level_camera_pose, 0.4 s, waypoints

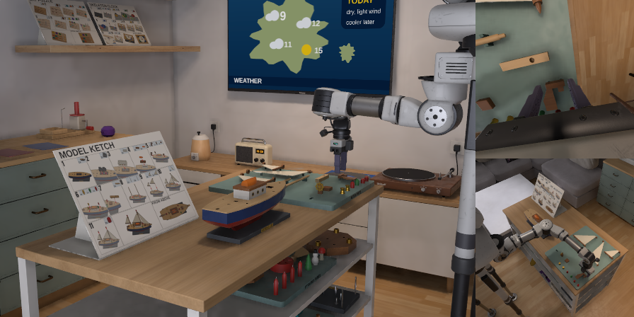R 401 459 2145, 0 100 0, 53 0 85, 50. Base. Camera 521, 0 19 98, 100 0 0
R600615786500600500553500585050 B500500500

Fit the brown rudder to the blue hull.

R599620786500600501554499584050
